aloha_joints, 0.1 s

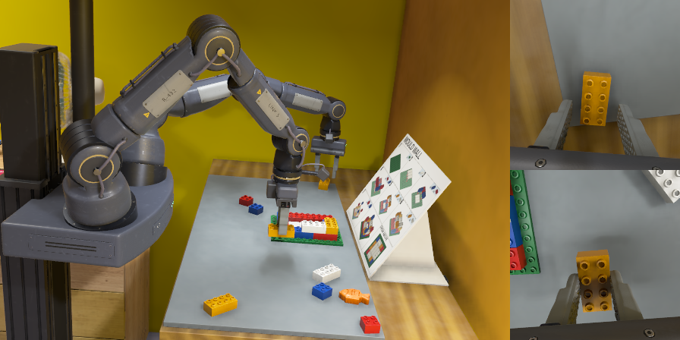R joints -30 53 -7 92 -18 45 33, 468 -7 95, 0 -1 -100, 12 -99 1, 31. L joints 33 68 8 27 -25 75 -126, 595 545 61, 0 0 -100, -99 16 0, 48. Torso joints 548. Base. Camera 475 -1299 666, -6 95 -32, 99 9 7
[0.583, 1.186, 0.141, 0.470, -0.444, 1.316, -2.195, 0.43, -0.519, 0.927, -0.121, 1.610, -0.318, 0.789, 0.567, 0.28, 0.548, 0.000, 0.000, 0.000]

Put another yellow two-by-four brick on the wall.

[0.583, 1.186, 0.141, 0.470, -0.443, 1.317, -2.195, 0.43, -0.596, 1.019, -0.110, 1.473, -0.285, 0.850, 0.649, 0.16, 0.548, 0.000, 0.000, 0.000]
